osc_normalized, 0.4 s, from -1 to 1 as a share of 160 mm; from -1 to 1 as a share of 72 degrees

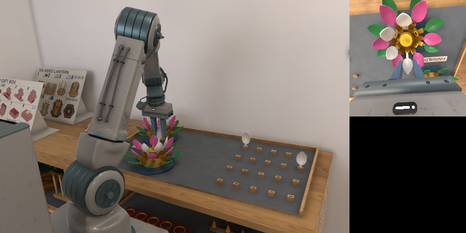R 531 134 120, 7 1 -100, -4 100 1, 27. Base. Camera -364 -496 568, 80 50 -33, 51 -86 -5

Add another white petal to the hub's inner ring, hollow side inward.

[-0.008, 0.006, -0.038, 0.004, 0.010, 0.008, 0.58, 0.000, 0.000, 0.000]
